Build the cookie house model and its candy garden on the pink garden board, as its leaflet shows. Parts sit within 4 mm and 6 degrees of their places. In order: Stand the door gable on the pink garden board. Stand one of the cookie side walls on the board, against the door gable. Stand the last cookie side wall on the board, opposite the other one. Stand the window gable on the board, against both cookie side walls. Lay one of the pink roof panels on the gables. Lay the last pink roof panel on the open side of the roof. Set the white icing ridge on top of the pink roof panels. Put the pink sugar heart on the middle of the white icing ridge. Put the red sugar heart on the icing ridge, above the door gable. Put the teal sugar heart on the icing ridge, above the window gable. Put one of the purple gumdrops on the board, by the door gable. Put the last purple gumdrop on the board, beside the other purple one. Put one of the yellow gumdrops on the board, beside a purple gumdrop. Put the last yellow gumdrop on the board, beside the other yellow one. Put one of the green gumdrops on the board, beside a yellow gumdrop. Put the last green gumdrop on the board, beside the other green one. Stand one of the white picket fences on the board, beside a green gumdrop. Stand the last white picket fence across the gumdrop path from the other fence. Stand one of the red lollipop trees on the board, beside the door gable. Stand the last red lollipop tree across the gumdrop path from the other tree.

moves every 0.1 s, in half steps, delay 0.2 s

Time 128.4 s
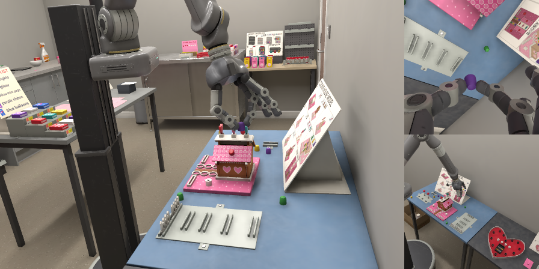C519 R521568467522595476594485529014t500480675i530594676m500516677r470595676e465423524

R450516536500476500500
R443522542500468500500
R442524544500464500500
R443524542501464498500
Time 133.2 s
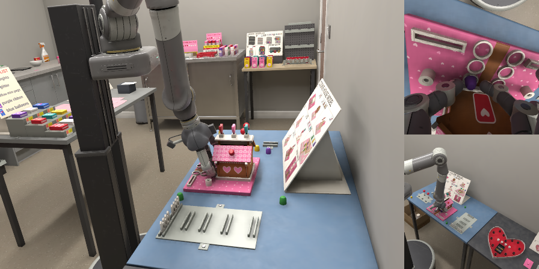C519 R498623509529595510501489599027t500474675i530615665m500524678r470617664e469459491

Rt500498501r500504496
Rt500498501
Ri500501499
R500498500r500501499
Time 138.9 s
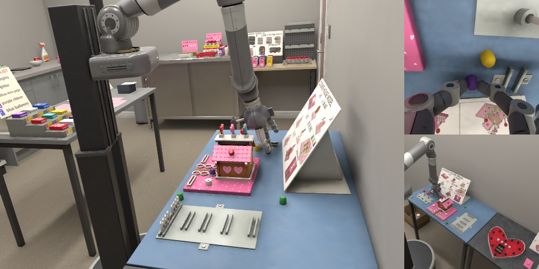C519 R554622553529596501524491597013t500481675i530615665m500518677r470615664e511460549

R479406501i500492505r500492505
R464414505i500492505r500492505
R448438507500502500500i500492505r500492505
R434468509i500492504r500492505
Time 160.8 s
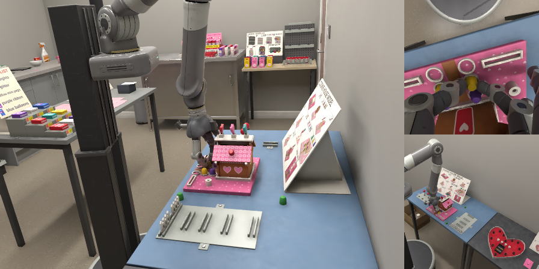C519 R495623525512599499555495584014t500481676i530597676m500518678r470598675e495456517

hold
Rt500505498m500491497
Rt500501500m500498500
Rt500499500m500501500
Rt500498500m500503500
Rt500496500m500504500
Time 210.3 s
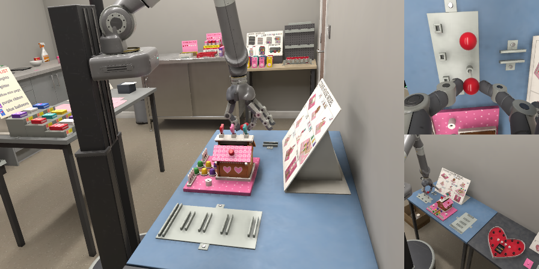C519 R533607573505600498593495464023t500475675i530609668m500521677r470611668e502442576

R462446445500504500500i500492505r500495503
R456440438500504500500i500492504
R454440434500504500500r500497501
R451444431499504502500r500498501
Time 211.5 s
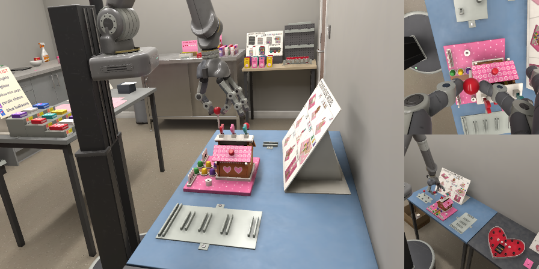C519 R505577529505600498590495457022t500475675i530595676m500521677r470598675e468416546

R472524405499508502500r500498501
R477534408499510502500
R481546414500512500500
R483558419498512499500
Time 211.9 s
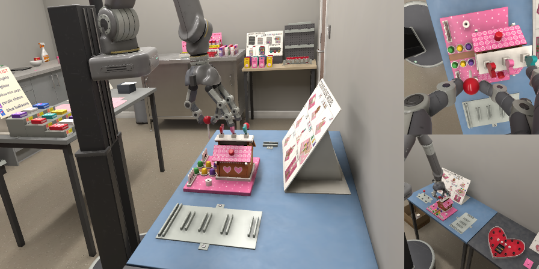C519 R497581508504600498588495452022t500475675i530595676m500521677r470596676e467421530

R488568435497508501500
R494576455497506501500
R497570474498504499500
R498552490
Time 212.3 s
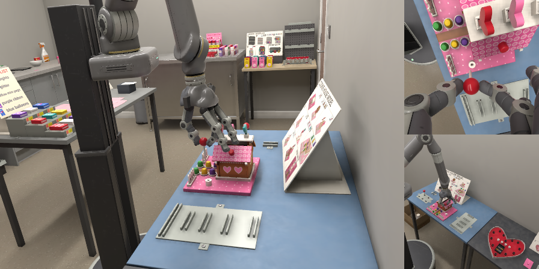C519 R494594491504600498584496446022t500475675i530595676m500521677r470595676e471434514

R499530497
R500512500
hold
R499500502
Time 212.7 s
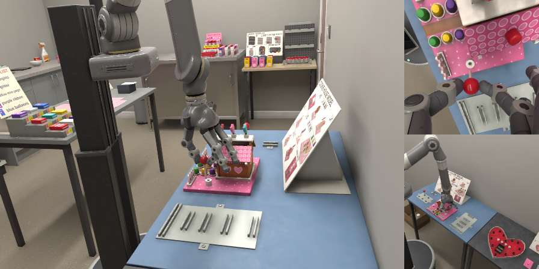C519 R494605489504600498583495445022t500475675i530595676m500521677r470595676e474440509

hold
R503500504
R506500507
R505500509
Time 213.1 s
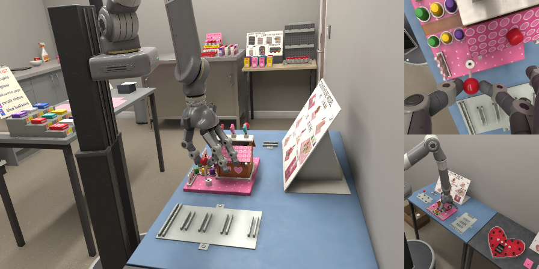C519 R494605489504600497583495445022t500475675i530595676m500521677r470595676e474440509

R504500511
R504500511
R507502510
R506504507
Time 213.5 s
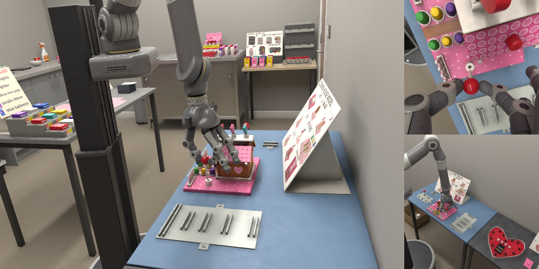C519 R495605491504600497583495445022t500475675i530595676m500521677r470595676e475440511

R503508504
R500510500
R498510499
R500510500
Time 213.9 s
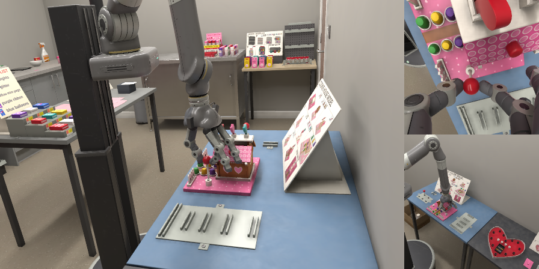C519 R495606492504600498583495445022t500475675i530595676m500521677r470595676e477441510

R500512500
R500512500
R500510500
R500510500
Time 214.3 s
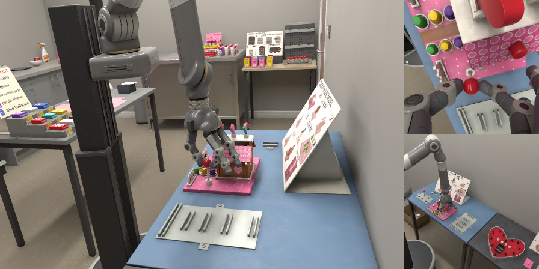C519 R495609492504600498583495445022t500475675i530595676m500521677r470595676e478444509

R499510502
R499506502
R500502500
hold
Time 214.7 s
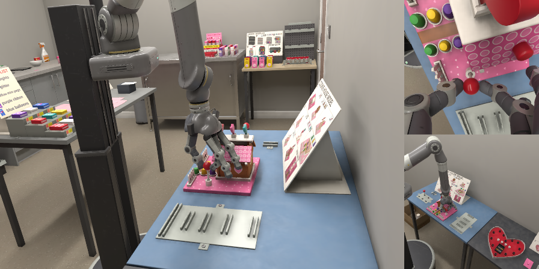C519 R495611492504600497583495445022t500475675i530595676m500521677r470595676e478445508

hold
Rt500505498m500493498
Rt500501500m500499500
Rt500499500m500501500
Rt500497500m500502500
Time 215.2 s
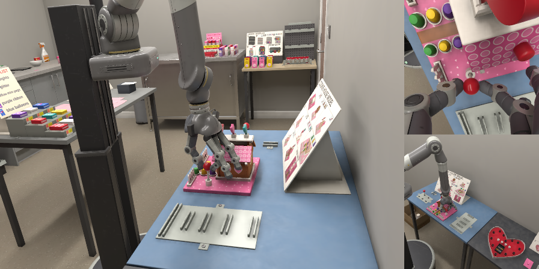C519 R495611492504600497583495445024t500475676i530595676m500522678r470595676e478445508

Rt500496500m500503500
Rt500496500m500504500
Ri500505497m500504500r500505497
Rt500498500i500517491m500503500r500517491
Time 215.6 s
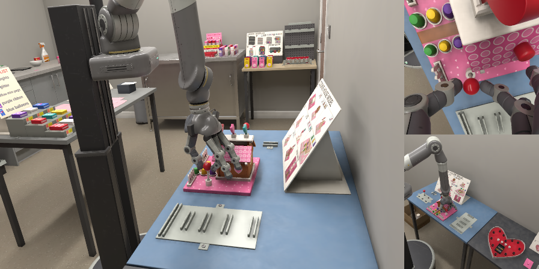C519 R495611492504600498583495445030t500472676i530595676m500525678r470595676e478445508

Ri500517491m500502500r500517490
Rt500499500i500516490r500516489
Ri500512491m500501500
Rt500499500i500510492r500509493
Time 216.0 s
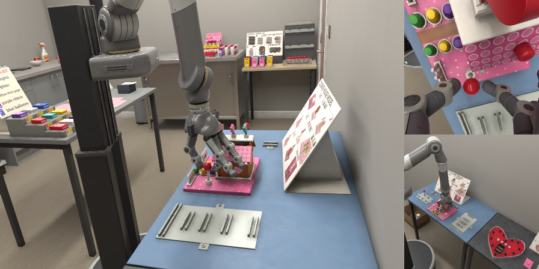C519 R495611492504600497583495445035t500470676i530612667m500528678r470611668e478445508

Ri500508493
hold
Ri500503497
R500490500r500505496
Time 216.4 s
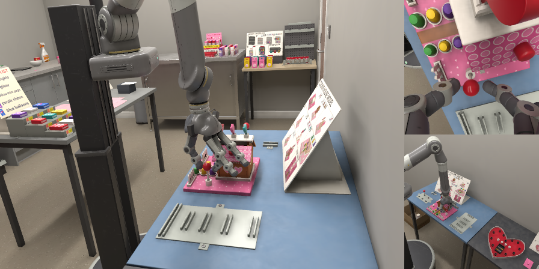C519 R495611492504600497583495445036t500469676i530623659m500529678r470616664e478445508

R500468500r500505496
R503442504r500505496
R504420511500498500500r500505495
R510408520500494500500r500504496
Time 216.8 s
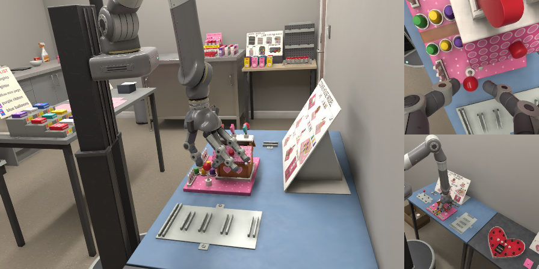C519 R496604492504600497583495445037t500469676i530624657m500529678r470621661e476439512

R519410535500492500500r500504496
R528422553501488503500r500503497
R537442568501484503500
R542460579500480500500
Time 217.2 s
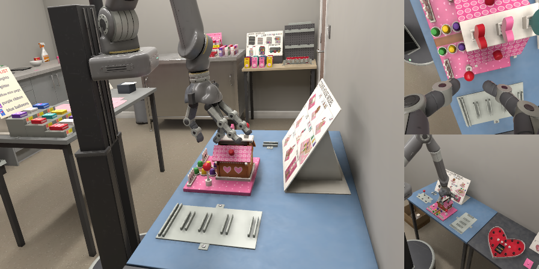C519 R500583502505600497588495452037t500469676i530624657m500529678r470620661e470424527

R543478588500478500500r500503497
R543494591502476501500r500503497
R543508593502472501500r500503497
R539520591500470500500r500503497
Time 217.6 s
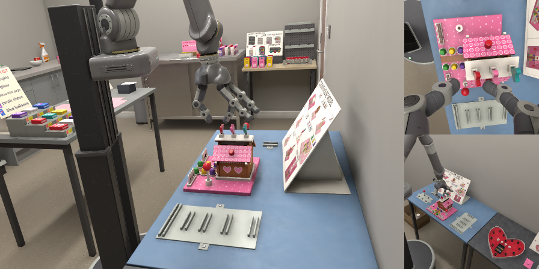C519 R510579522505600498595495468037t500469676i530624657m500529678r470618663e472419541

R535534589500470500500r500503497
R534540589500472500500
R534540587501472498500r500505496
R534538587501476498500
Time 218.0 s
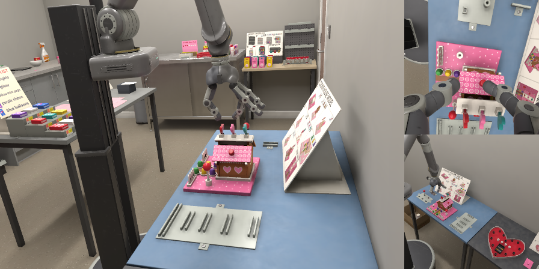C519 R518587542505600499599495491037t500469676i530624657m500529678r470616665e482424550

R534536589500478500500r500505496
R536534592500480500500r500505496
R536530592501482498500r500504496
R538528588501482498500
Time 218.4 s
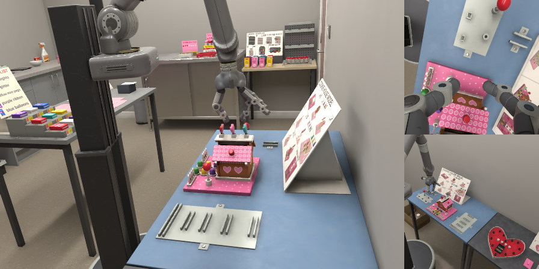C519 R526595562505600499600495507037t500469676i530624657m500529678r470621660e493431562

R538528588501484498500r500504496
R537528586501486498500
R533528580500486500500
R527526566500488500500
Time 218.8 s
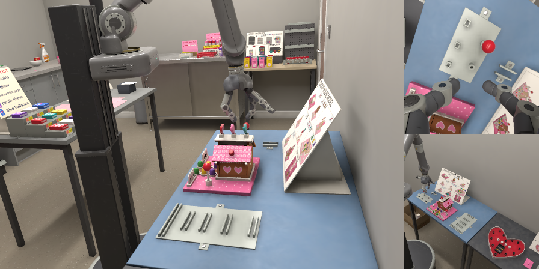C519 R533601579505600500598495518037t500469676i530624657m500529678r470621660e499438576

R519522544501490498500
R510514525
hold
R502500501
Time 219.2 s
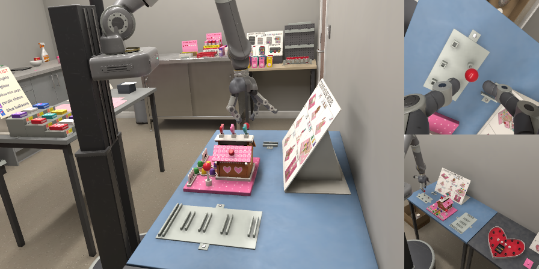C519 R538606590505600500597495525037t500469676i530624657m500529678r470621660e502443583

hold
hold
R501516498502500501500
R499532497
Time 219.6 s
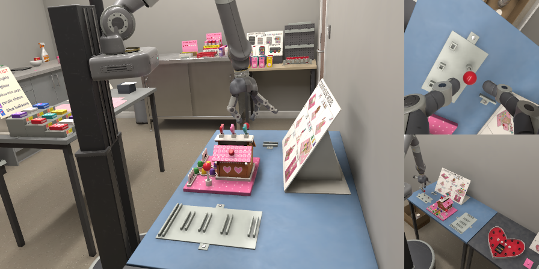C519 R538606590506600501597495525037t500469676i530624657m500529678r470621660e502443583

R499536497r500505496
R500530500
R499516502501500498500r500503497
hold
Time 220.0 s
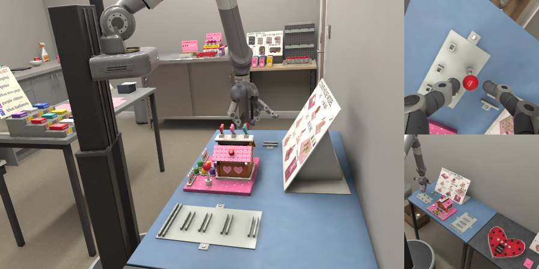C519 R538613590505600501597495525037t500469676i530624657m500529678r470624657e506449583

hold
hold
Rt500504500m500496500
Rt500505500m500495500
hold
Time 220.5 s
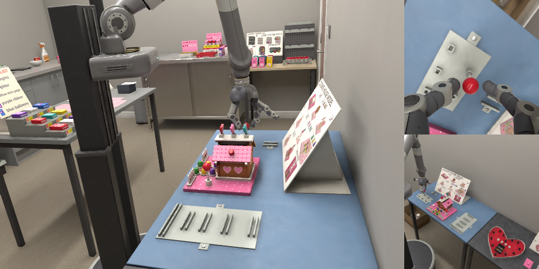C519 R538613590506600502597494525036t500469676i530624657m500528678r470625656e507449583

Rt500505500m500495500
Rt500505500m500495500
Rm500495500
Rt500501500m500496499r500499501
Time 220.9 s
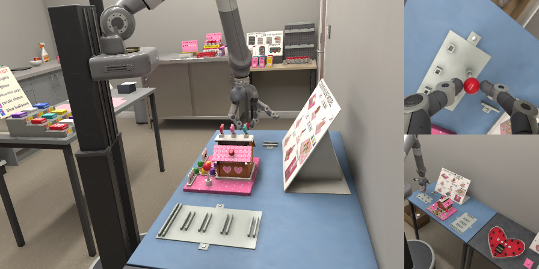C519 R538613590506600502597494525025t500475676i530624657m500523678r470625656e507449583

Rt500504498i500495504m500491496r500495505
Rt500508497i500493506m500486494r500493506
Rt500509497i500492506m500486495r500493506
R500496500t500510497i500492506r500492506
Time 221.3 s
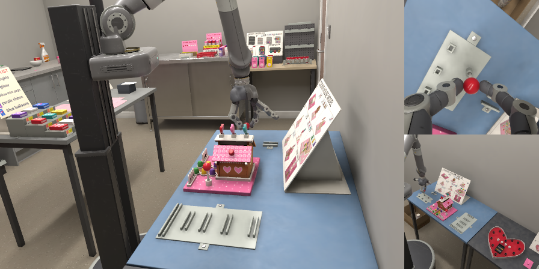C519 R538613590506600502597494525023t500475676i530620661m500521677r470620661e507449583

R500480500i500492506r500492506
R499464497500498500500i500492505r500492506
R493464490500496500500i500492505m500486495r500492505
R485474480500494500500i500492505r500492505
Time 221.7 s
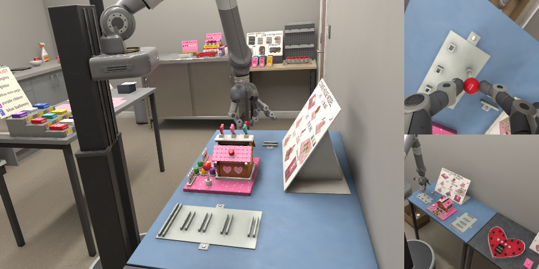C519 R538608589506600502596494526022t500476676i530610668m500521678r470611668e504446582

R473486454502484501500i500492505r500493504
R460492430501474503500i500492504r500493504
R452494414499470502500i500492504r500494503
R450494408500468500500i500493503r500495502
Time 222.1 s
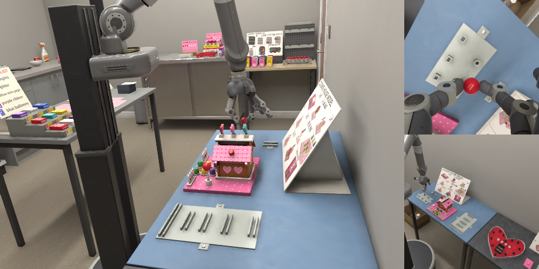C519 R532605580505600503593494537022t500476676i530601673m500521678r470603673e502441572

R452492405500468500500
R455490402500468500500r500496502
R453492403499468502500
R448496407499470502500
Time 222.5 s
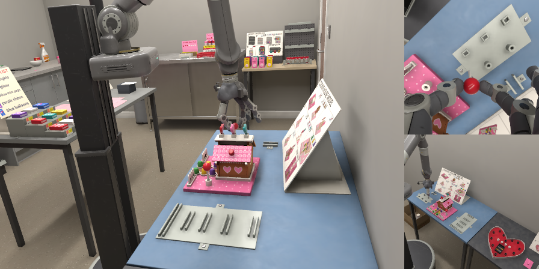C519 R520603556505600504578494562022t500476676i530595676m500521678r470597675e498438553

R450498417500476500500
R453502425500480500500
R463508443499484502500
R477512465499490502500
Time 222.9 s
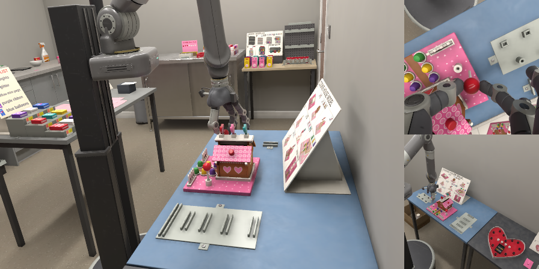C519 R511603540504600505567494574022t500476676i530595676m500521678r470595676e491437536

R490510484
hold
hold
hold
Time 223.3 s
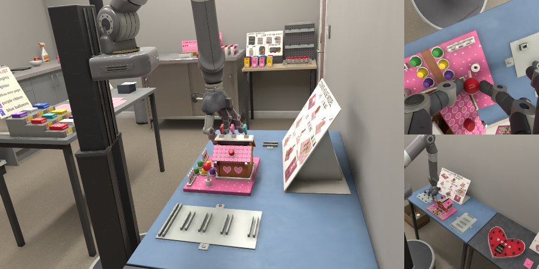C519 R507605535503600505563494577022t500476676i530595676m500521678r470595676e490438531

hold
R502500505
R502500510
R504500511501500498500
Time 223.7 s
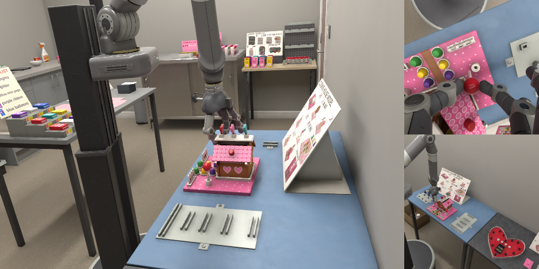C519 R508605536503600505563495577022t500476676i530595676m500521678r470595676e491438532

R504500511
R502502510
R502502510
R501504507503500499500
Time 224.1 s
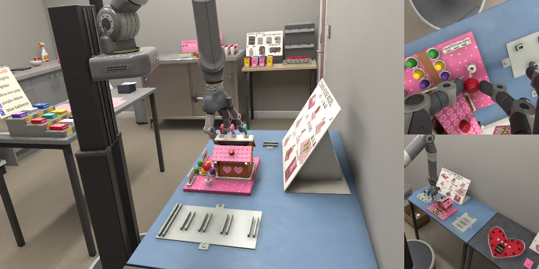C519 R508605538504600505563494577022t500476676i530595676m500521678r470595676e492438534

R500508504
R500510500
R500510500
R500512500
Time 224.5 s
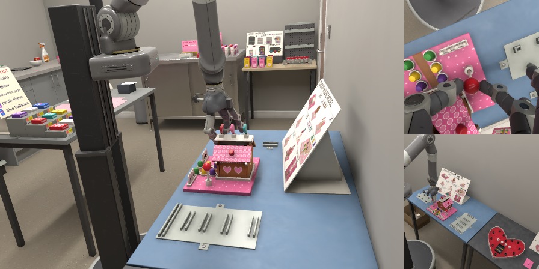C519 R508607539504600506563493577022t500476676i530595676m500521678r470595676e493440533

R500512500
R500510500
R500510500
R500510500
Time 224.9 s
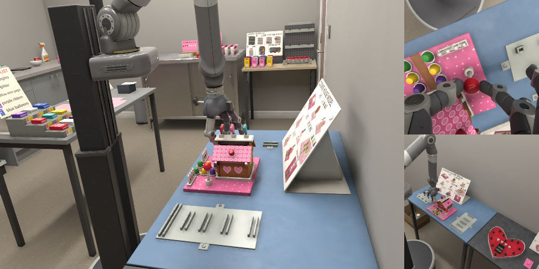C519 R508609539504600506563493577022t500476676i530595676m500521678r470595676e495442533

R500508500
hold
hold
hold
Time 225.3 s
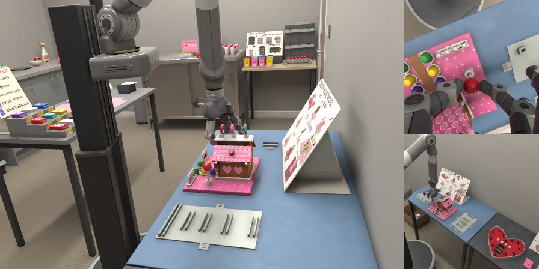C519 R508611539504600506563493577022t500476676i530595676m500521678r470595676e496443534

hold
Rt500509497m500488496r500499500
Rt500504499m500494499
Rt500499500m500501500r500501500
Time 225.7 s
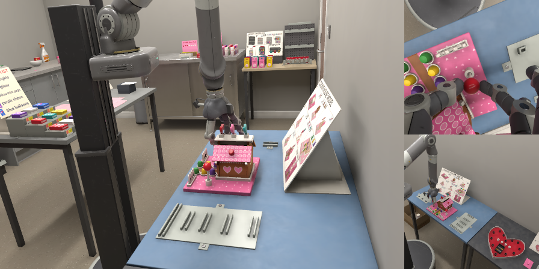C519 R508611539504600506563493577023t500476676i530595676m500521678r470594677e496443534

Rt500498500m500501500r500501500
Rt500497500m500502500
Rt500496500m500503500
Rt500495500i500511495m500505500r500511494
Ri500516491r500517490
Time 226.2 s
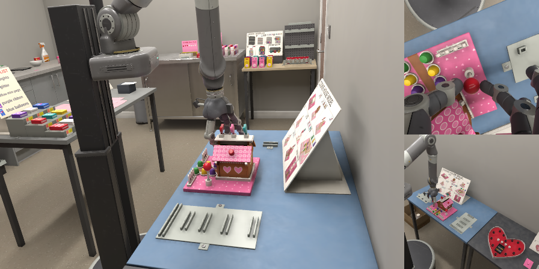C519 R508611539504600506563493577030t500472676i530595676m500525678r470596676e496443534

Ri500521488r500517490
Ri500519487r500516489
Ri500513490r500513490
Ri500507494r500510492
